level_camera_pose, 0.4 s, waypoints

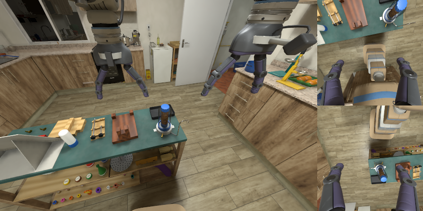R 200 154 254, 0 100 0, -100 0 -9, 126, tips 0 -74 146, 0 74 147. L -116 190 288, 0 100 0, 100 0 9, 126, tips 0 75 146, 0 -74 147. Base. Camera 651, 0 64 77, 100 0 0
R550539314500600500400500491126t500500500i500500500 L471548322500600500600500509126t500500500i500500500 B500500500

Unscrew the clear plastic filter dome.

R550538313500600500400500491126 L471547321500600500600500509126 B508496505
